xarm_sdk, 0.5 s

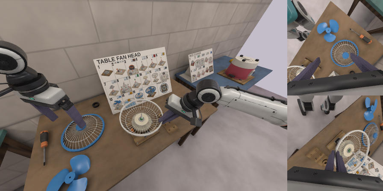R 421 -109 142, 17 41 -90, 29 85 44, 8. L 380 300 229, 0 0 -100, 27 96 0, 128. Base. Camera 153 -3 572, 73 -3 -68, -4 -100 0
right.set_servo_cartesian([420.9, -109.5, 142.2, 153.7, 1.2, 160.4])
right.set_gripper_position(53)
left.set_servo_cartesian([380.0, 299.9, 228.8, 180.0, -0.3, 164.4])
left.set_gripper_position(850)
base.move(0.0, 0.0, 0.0)

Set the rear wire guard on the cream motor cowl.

right.set_servo_cartesian([420.6, -110.0, 126.3, 153.4, 1.3, 160.3])
right.set_gripper_position(0)
left.set_servo_cartesian([379.9, 299.9, 228.8, 180.0, -0.2, 164.4])
